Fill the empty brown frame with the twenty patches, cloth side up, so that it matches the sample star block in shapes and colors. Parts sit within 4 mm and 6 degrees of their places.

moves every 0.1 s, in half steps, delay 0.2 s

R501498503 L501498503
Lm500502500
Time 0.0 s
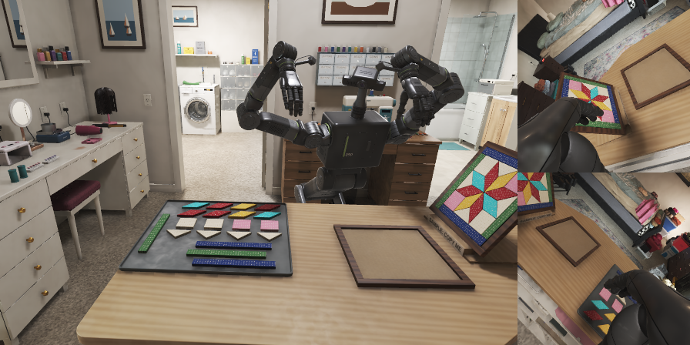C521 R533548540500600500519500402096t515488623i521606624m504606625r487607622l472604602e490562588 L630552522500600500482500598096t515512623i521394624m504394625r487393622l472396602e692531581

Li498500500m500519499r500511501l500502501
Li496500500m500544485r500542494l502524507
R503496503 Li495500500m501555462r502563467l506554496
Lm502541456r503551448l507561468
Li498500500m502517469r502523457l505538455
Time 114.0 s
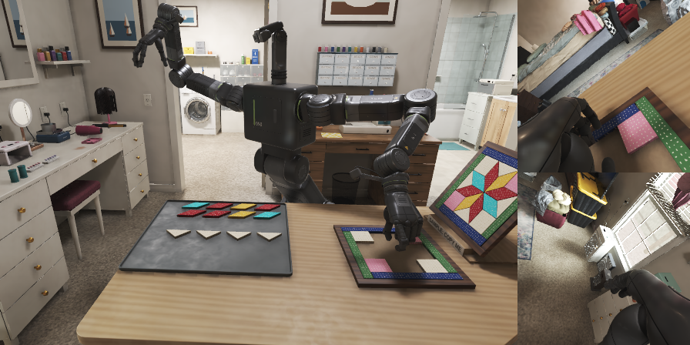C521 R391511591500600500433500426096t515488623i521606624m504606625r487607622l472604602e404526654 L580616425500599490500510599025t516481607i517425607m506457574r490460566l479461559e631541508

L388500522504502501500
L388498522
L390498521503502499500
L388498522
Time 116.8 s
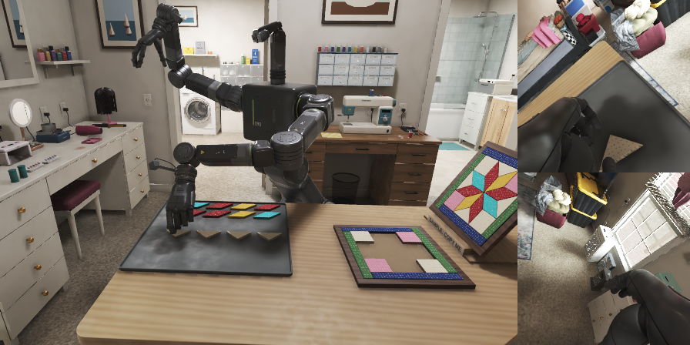C521 R391512591500600500433500426096t515488623i521606624m504606625r487607622l472604602e404526654 L442623454500600500505500600026t517482607i516425607m506457575r491460566l479461560e523568476

L500502500
L495512503498502499500
L492520504
L495520503
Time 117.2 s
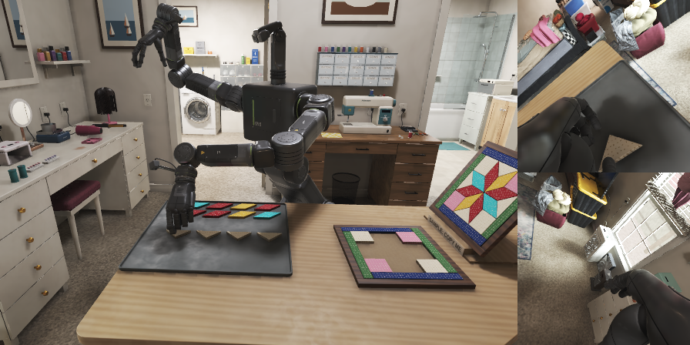C521 R391512591500600500433500425096t515488623i521606624m504606625r487607622l472604602e405526654 L442624454500600500505500600026t517482607i516425607m506457575r491460566l479461560e523569477

L500514500500500500500
L503510499
L504508499
hold
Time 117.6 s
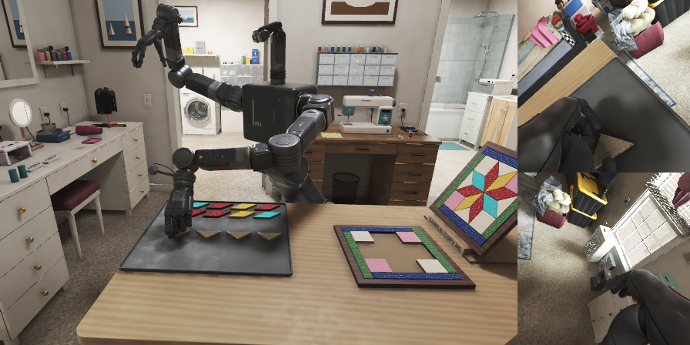C521 R391512591500600500433500426096t515488623i521606624m504606625r487607622l472604602e404526654 L441628455500600500506500600026t517482607i516425607m506457575r491460566l479461560e522571478

hold
L502498501t500498500i500502500
Lt500495499i501505500
hold
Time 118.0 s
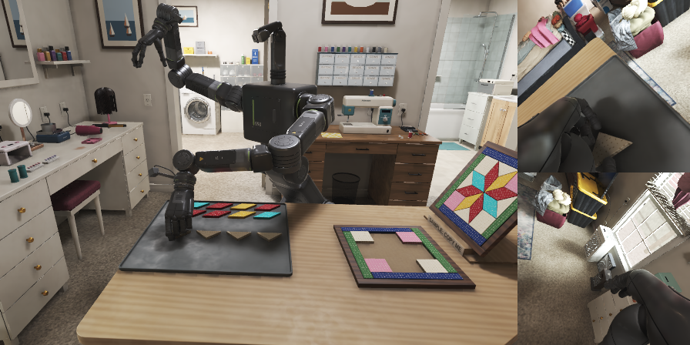C521 R391512591500600500433500425096t515488623i521606624m504606625r487607622l472604602e404526654 L441629454500600500506500600024t517481607i516426607m506457575r491460566l479461560e522571478

Lt500497500i500504500
Lt500502500i500501500
Lt500501500m500500498r500500498l500500498
L502498501t500499499i500502499m500500497
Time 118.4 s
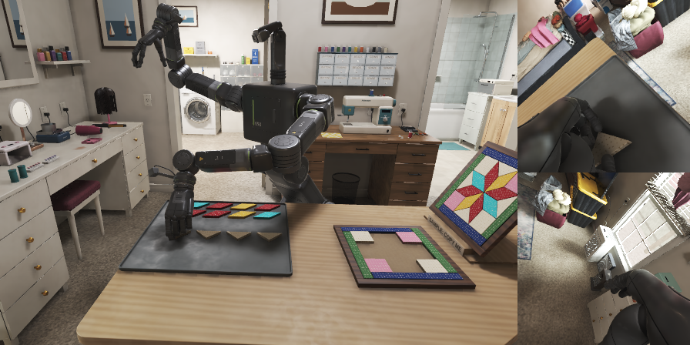C521 R391512591500600500433500426096t515488623i521606624m504606625r487607622l472604602e404526654 L441629454500600500506500600021t517479606i517429608m506457575r491460566l479461560e522571478

Lt500499500r499500497l500500498
Lm500500498l500500498
L502494501i500502500
L502488501m500500499
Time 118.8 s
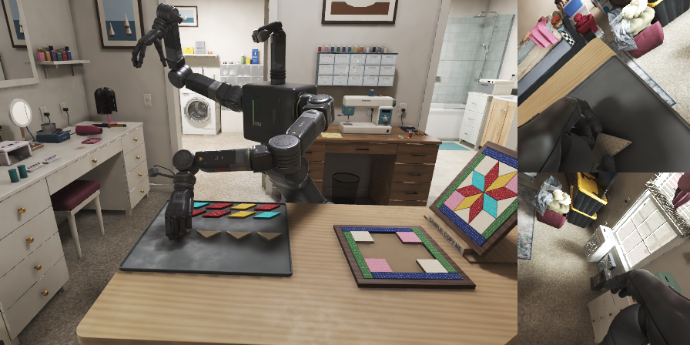C521 R391512591500600500433500425096t515488623i521606624m504606625r487607622l472604602e404526654 L441629455500600500506500600021t517479606i517430607m506457572r490460563l478461557e522571478

L503480499
L504472499
L513462500500496500500e505478491
L524458497500492500500e511474487
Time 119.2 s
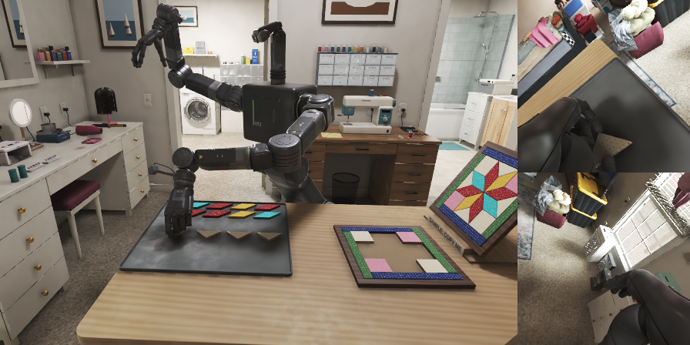C521 R391512591500600500433500426096t515488623i521606624m504606625r487607622l472604602e404526654 L441626455500600500506500600021t517479607i517430608m506457571r490460563l478461557e522570477

L547460492500486500500
L568464491500478500500
L592472488500470500500
L606482486502466501500
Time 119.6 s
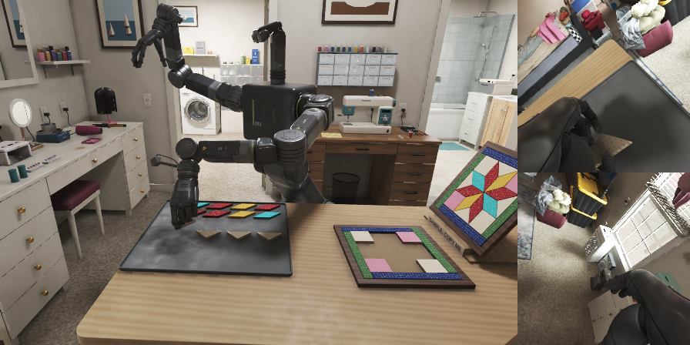C521 R391512591500600500433500426096t515488623i521606624m504606625r487607622l472604602e404526654 L449618453500600499496501600020t517479607i517430608m506457571r490460563l478461557e528566474

L612492484502464501500
L612496484500464500500e573500482
L614498485501462498500e575498484
L612500486501462498500e574484486
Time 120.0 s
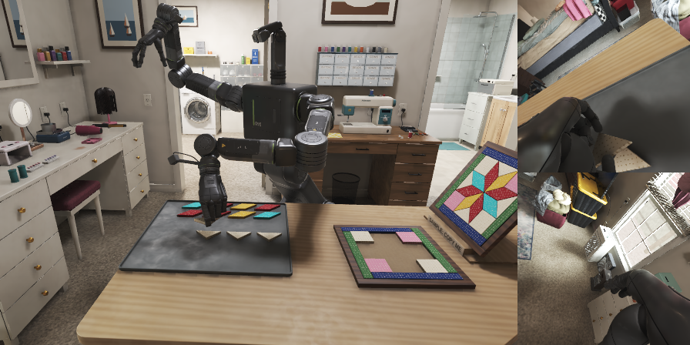C521 R391512591500600500433500425096t515488623i521606624m504606625r487607622l472604602e404526654 L474615450499600499468501595020t517479607i517430608m506457571r490460563l478461557e543567469

L614500487501462498500e576464487
L612498484500462500500e575448489
L614498485502462501500e576448493
L614500485503462499500e578464500
